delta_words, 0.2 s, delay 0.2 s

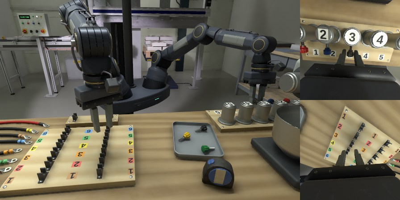R -130 269 427, 0 100 0, -76 0 -65, 27. L 448 300 675, 2 98 -17, -99 0 -11, 25. Camera 1231, 0 41 91, 100 -1 0

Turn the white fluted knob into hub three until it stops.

R near 1 tipaway 0 L right 4 down 38 tipaway 0
